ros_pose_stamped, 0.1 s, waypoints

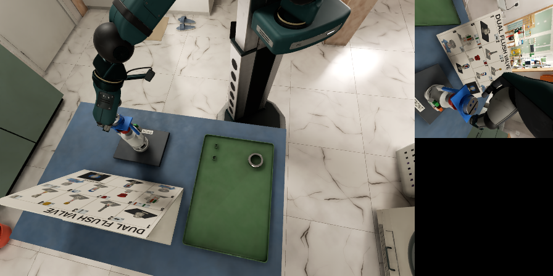R 172 -703 1110, -44 -32 -84, 78 -60 -19, 30, tips 14 15 125, 15 77 125, 6 43 73. Base. Camera 562 -524 1582, -39 10 -91, 41 91 -7
pose: {position: {x: 0.1722, y: -0.7034, z: 1.1102}, orientation: {x: 0.848, y: 0.447, z: -0.283, w: 0.040}}
gripper: {position: 0.0300}
thumb: {thumb_x: 0.0143, thumb_y: 0.0153, thumb_z: 0.1247}
index: {index_x: 0.0153, index_y: 0.0772, index_z: 0.1253}
middle: {middle_x: 0.0065, middle_y: 0.0433, middle_z: 0.0729}
base: {forward: 0.0000, left: 0.0000, turn_left: 0.000}

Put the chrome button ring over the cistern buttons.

pose: {position: {x: 0.1722, y: -0.7035, z: 1.1160}, orientation: {x: 0.848, y: 0.449, z: -0.281, w: 0.031}}
gripper: {position: 0.0301}
thumb: {thumb_x: 0.0145, thumb_y: 0.0149, thumb_z: 0.1247}
index: {index_x: 0.0153, index_y: 0.0770, index_z: 0.1259}
middle: {middle_x: 0.0065, middle_y: 0.0433, middle_z: 0.0744}
base: {forward: -0.0001, left: 0.0000, turn_left: 0.000}
